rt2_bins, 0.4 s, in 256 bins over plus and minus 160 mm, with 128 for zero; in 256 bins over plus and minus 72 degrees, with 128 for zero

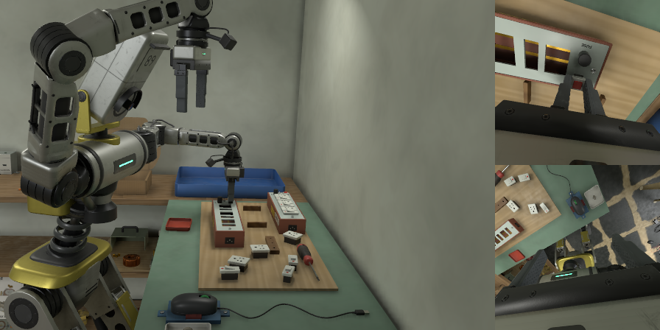R 323 -110 1291, 0 0 -100, 0 -100 0, 110. L 249 566 890, -1 0 -100, -32 95 0, 21. Base. Camera 660 -1086 1390, -20 95 -22, 97 22 5

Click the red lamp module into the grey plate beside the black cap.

0 128 128 128 128 128 128 0 128 128 117 128 128 128 255 128 128 128
